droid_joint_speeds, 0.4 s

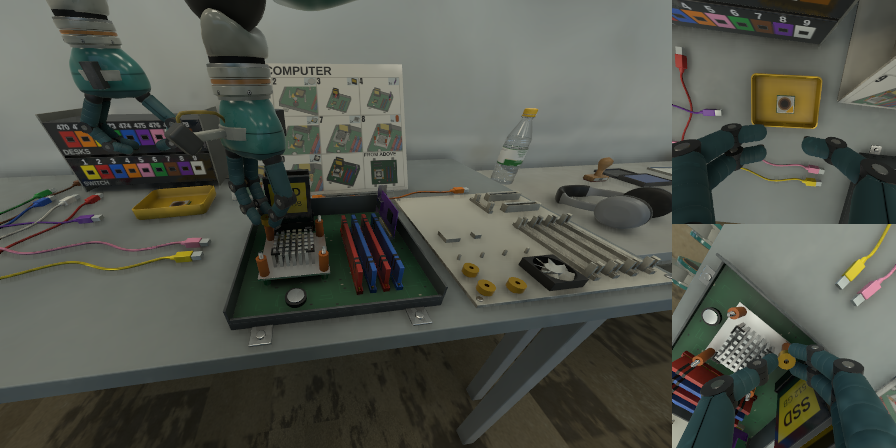R joints 98 23 -83 76 89 -80 29, 483 45 71, 1 0 -100, 72 69 0, 10, tips 0 -14 145, 12 13 146, -12 13 146. L joints 91 46 -70 52 -94 84 -62, 647 263 126, 9 1 -100, 6 -100 -1, 33, tips 0 26 130, 12 -24 131, -12 -25 131. Torso joints 467. Base. Head -8 33. Camera 196 -13 235, 83 -12 -54, -14 -99 0

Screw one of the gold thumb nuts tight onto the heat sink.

[0.01, -0.01, 0.00, -0.02, 0.01, -0.01, -2.04, 0.88, 0.000, -0.007, 0.000, 0.000, 0.009, 0.001, 0.000, 0.009, 0.000, 0.00, 0.01, 0.00, 0.01, 0.00, 0.00, 0.00, 0.74, 0.000, 0.000, 0.000, 0.000, 0.000, 0.000, 0.000, 0.000, 0.000, -0.001, 0.000, 0.000, 0.000, 0.00, 0.00]
